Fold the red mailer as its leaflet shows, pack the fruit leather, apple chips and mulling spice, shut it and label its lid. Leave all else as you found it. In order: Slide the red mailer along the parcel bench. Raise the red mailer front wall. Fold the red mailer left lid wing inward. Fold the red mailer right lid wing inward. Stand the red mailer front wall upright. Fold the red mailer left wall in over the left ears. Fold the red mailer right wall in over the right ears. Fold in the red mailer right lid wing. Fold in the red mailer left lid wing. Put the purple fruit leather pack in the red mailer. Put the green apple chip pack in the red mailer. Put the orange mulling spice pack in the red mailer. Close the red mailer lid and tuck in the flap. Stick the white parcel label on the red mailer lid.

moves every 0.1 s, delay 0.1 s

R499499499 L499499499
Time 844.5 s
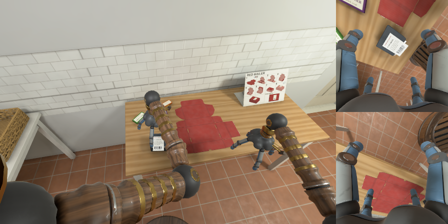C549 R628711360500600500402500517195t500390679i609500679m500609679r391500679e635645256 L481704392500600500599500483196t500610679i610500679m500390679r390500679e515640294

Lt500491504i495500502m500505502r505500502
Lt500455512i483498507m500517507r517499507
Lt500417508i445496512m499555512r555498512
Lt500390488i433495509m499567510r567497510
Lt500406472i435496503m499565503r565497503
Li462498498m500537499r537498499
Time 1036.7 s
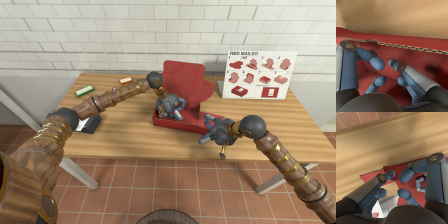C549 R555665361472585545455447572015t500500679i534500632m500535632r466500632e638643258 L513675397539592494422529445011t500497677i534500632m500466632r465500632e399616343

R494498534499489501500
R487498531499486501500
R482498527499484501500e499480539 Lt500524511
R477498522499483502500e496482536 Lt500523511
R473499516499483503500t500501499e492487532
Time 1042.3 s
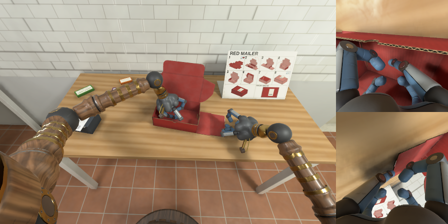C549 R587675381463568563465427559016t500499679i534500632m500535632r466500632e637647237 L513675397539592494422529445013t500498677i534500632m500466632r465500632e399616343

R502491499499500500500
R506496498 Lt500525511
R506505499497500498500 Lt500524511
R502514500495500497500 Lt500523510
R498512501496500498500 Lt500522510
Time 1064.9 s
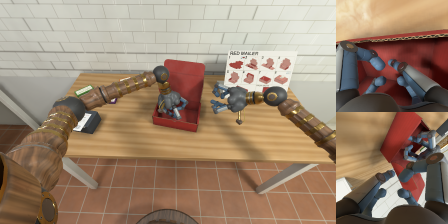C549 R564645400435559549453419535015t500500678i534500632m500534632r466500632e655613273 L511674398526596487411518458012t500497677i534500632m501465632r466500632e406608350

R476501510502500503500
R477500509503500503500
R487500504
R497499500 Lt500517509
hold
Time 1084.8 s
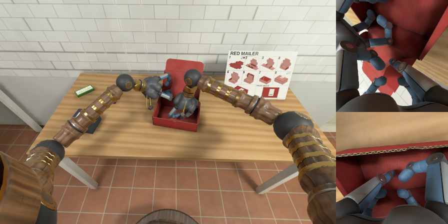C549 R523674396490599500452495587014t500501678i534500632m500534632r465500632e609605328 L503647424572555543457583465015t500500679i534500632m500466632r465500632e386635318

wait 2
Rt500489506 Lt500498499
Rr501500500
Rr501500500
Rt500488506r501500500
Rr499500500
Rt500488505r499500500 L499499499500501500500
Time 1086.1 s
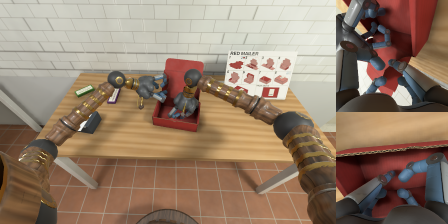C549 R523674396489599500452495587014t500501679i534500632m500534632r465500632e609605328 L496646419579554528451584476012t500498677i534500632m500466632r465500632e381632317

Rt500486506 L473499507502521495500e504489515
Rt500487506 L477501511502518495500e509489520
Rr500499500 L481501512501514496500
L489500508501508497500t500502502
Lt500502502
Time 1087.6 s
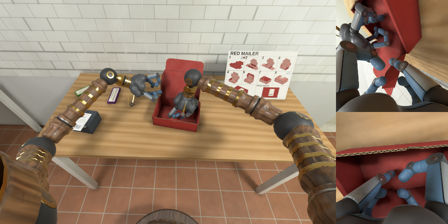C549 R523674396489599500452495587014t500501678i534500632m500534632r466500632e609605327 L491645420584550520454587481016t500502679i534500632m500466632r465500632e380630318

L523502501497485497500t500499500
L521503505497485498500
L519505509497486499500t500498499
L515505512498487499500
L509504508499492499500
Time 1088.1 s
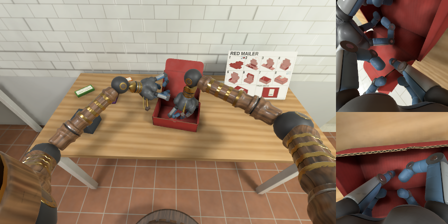C549 R523674396489599500452495587014t500501678i534500632m500534632r466500632e609605328 L502647423578548541465587465015t500500679i534500632m500466632r465500632e383636315

hold
hold
hold
Rt500487506
Rr500500501 L494498495500505507500
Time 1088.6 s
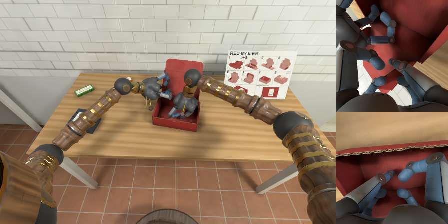C549 R523674396489599500452495587014t500501678i534500632m500534632r466500632e609605328 L503648425576547544468587463015t500500679i534500632m500466632r465500632e385638315

L483494487501514518500e477460522
L474493487502520517500e476456522
L471496495500521505500e487474512
L474499505499520495500
Rr500500499 L479501512500519491500
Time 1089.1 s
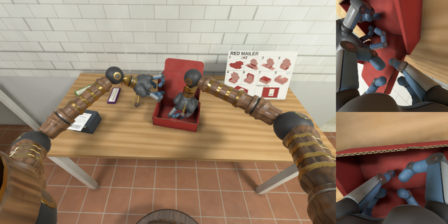C549 R523674396489599500452495587014t500500678i534500632m500534632r466500633e609605328 L491646420577559524445580477015t500500679i534500632m500466632r465500632e377624321

L491501509499510493500
L506500500497496498500t500499500
L516499495497486501500
L519499496497483502500e495501494
L518500499498484502500e497498499
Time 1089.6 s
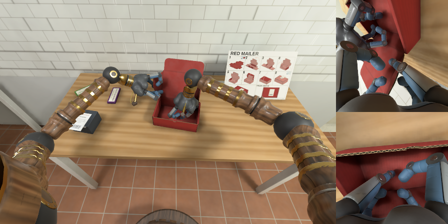C549 R523674396489599500452495588014t500500678i534500632m500534632r466500632e609605327 L492647422581555522451583474015t500500679i534500632m500466632r465500632e379626321

L517501503498486502500t500501500e501499503
L516502506498486502500e506500506
L514503508499487502500e508501507
L510503507500491502500r501500500
L506502504500496501500
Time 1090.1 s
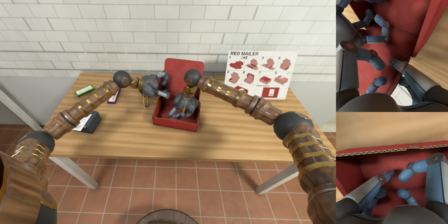C549 R523674396489599500452495588014t500500678i534500632m500534632r466500632e609605328 L499648426570558540457580459015t500500678i534500632m500466632r464500632e379625322

L503501501r502500500
Lr503500499
hold
L499501495502504503500
L494500488506509509500r504500499
L488499481507515509500
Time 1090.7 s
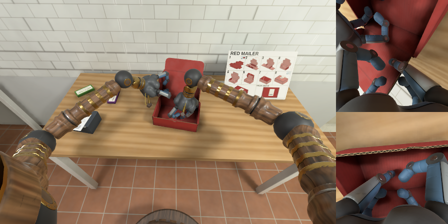C549 R523674396489599500452495588014t500500678i534500632m500534632r466500632e609605327 L500648426569559541455580460015t500500678i534500632m500466632r464500632e380625323

L482497478505519504500
L474496482502521500500t500499500r504498499
L467498490501522499500r501499500
L467499502500521498500r499500500e498490506
L471499514500519498500t500499499r498500500
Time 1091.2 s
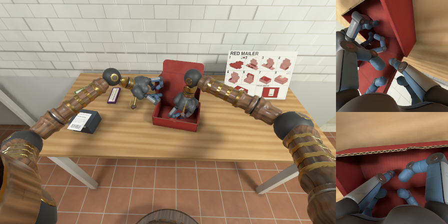C549 R523674396489599500452495587014t500501678i534500632m500534632r466500632e609605327 L490648417575561525441579481016t500501679i534500632m500466632r468500632e372620319

L481498515500513498500
L492498507500506499500
L498498501500502500500
hold
hold
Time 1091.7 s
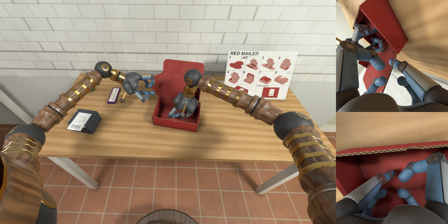C549 R523674396489599500452495588014t500501678i534500632m500534632r466500632e609605327 L479647420580559507441581496015t500500679i534500632m500466632r466500632e374617324

hold
L501500500
L500500501
hold
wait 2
L491500508498506495500
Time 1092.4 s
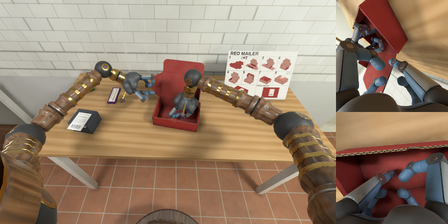C549 R523674396489599500452495588014t500501678i534500632m500534632r466500632e609605327 L479647421580559507441581496015t500500679i534500632m500466632r466500632e374617324

L482501518496513490500
L489501522496514489500
L504501521496511489500
L512501519496509490500
L519500511496505492500e533492526
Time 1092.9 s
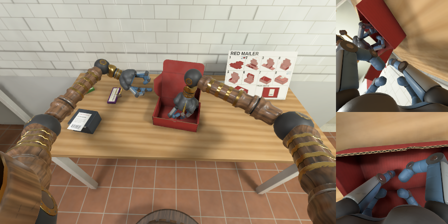C549 R523674396489599500452495588014t500500678i534500632m500534632r466500632e609605327 L475647429588545488454589501015t500500678i534500632m500466632r466500632e387615336

L523499501496500494500
L519498492496493497500
L512497486497486499500
L509495483497483500500
L511495483498481501500e473522462
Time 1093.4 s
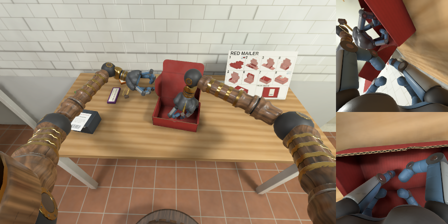C549 R523674396489599500452495588014t500500678i534500632m500534632r466500632e609605327 L484647429593536490463593492015t500500678i534500632m500466632r466500632e390620335

L514495485499480502500
L517496487499480503500
L520497491499482503500
L522499496500484503500
L521501501501486503500t500501501e494497498
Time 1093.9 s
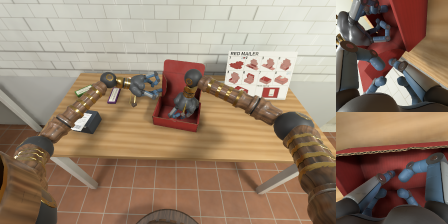C549 R523675396489599500452495588014t500500678i534500632m500534632r466500632e609605327 L490645424590540520465591477014t500500678i534500632m500466632r466500632e378629317

L518503504501487503500e496494503
L515504506501487503500e500495505
L514505508502487503500t500502501
L510504507502490502500
L505502503
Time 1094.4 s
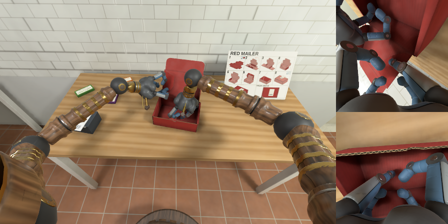C549 R523674396489599500452495588014t500501678i534500632m500534632r466500632e609605327 L500647427578544545467589469014t500499678i534500632m500466632r466500632e377627318

Lt500502501
L501500500
Lt500503502
hold
L501500500500499501500
L501500499501499502500t500504502
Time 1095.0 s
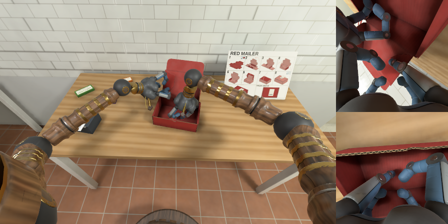C549 R523674396489599500452495588014t500501678i534500632m500534632r466500632e609605327 L501647428576544548468589468014t500499679i534500632m500466632r466500632e378628317

L501500499502499502500
hold
Rt500486507 L501500500501499501500t500504502
hold
L501500500501499501500
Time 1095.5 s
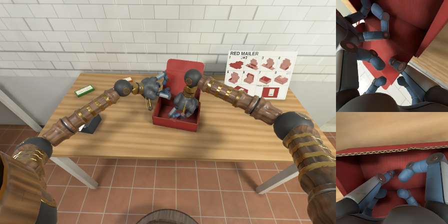C549 R523674396489599500452495588014t500501678i534500632m500534632r466500632e609605327 L501647428574545551466589470015t500500679i534500632m500466632r466500632e378629317

Rt500485507
hold
Rt500484507 L501500500501500501500t500504501
hold
Lt500503501
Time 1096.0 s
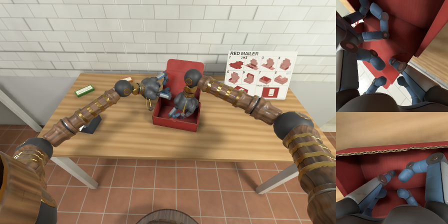C549 R523674396489599500452495588014t500501679i534500632m500534632r466500632e609605327 L501647428573545552466589471015t500501679i534500632m500466632r466500632e378629317

L501500499
L501500499501499501500t500502501
Lt500502501
Lt500501501
L501500500500501500500
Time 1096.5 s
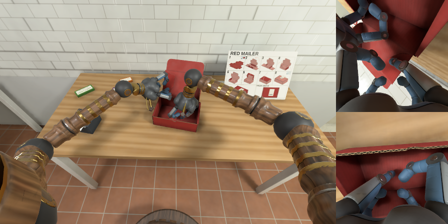C549 R523674396489599500452495588014t500501679i534500632m500534632r466500632e609605327 L501647428572545553465589471016t500501679i534500632m500466632r466500632e378630316

hold
Rt500484507
L501500500501500501500
hold
L501500500500501501500
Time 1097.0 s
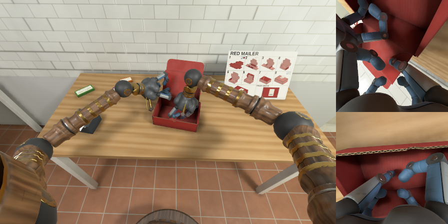C549 R523674396489599500452495588014t500500678i534500632m500534632r466500632e609605327 L501647428572545553464589472015t500500679i534500632m500466632r466500632e378629317

hold
hold
L501500499501501500500
L498498496501505500500e493488505
Rt500485507 L492495492500510501500e484476507
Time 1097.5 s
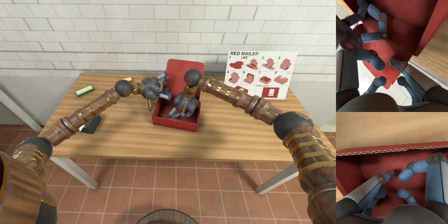C549 R523674396489599500452495588015t500500678i534500632m500534632r466500632e609605327 L501647428572546552463589473015t500500679i534500632m500466632r466500632e378628317

L485494491500514501500e487482503
L480495492500517500500e498499498
L479496496500520500500t500501501e506504503
L479498502499521500500e511498514
L480500508499521500500e516492523
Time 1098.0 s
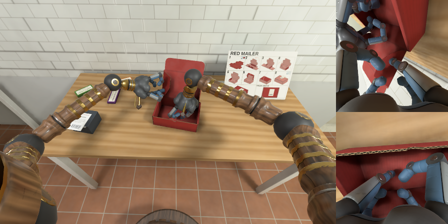C549 R523674396489599500452495588015t500500678i534500632m500534632r466500632e609605327 L494646424582546534457589483016t500501679i534500632m500466632r466500632e373623318

L482501513500520499500t500499499e521489530
L487501512500516499500e520488529
L495500506500508500500t500499499
hold
Rt500486507
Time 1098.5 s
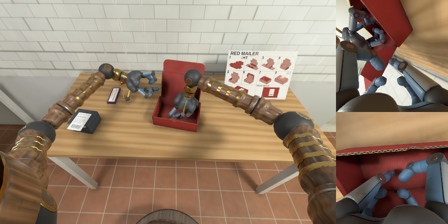C549 R523674396489599500452495588015t500500678i534500632m500534632r466500632e609605327 L484646428589545505455589497015t500501679i534500632m500466632r466500632e381619328

hold
R500507498 L498499499
R499502497501501499500t500484507 L485496499
R499495497503502498500t500483507 L471494497
R500484496504505499500 L466493493e486496490
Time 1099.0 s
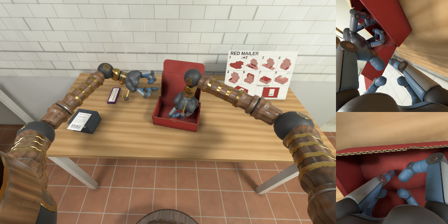C549 R523674396490599501452494588015t500500679i534500632m500534632r466500632e609605327 L482646427589546504454589497015t500500679i534500632m500466632r466500632e379619327

R500476495506508500500t500491504 L470493487500500501500e484495488
R501473494506507501500t500509496 L474493479498498506500e479491484
R502475492504505502500t500514494 L476494472496495512500e472483481
R503477491502504501500t500514494 L476493466494492521500e464464483
R503479491500502501500 L477493461491489528500e463446490
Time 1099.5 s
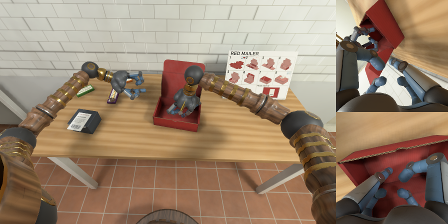C549 R523663394490599511462486592022t500493682i534500632m500534632r466500632e614602325 L465643419584554507447584493015t500500679i534500632m500466632r466500632e367615317

R505482490 L481494465491489528500e472441499
R509486488 L487495472492491524500e485446508
R512488488 L490496476492492522500e494451513
R513488487499499500500 L491496477493492522500e500451517
R521485480498499501500e520494489 L489496473491490526500e507444523
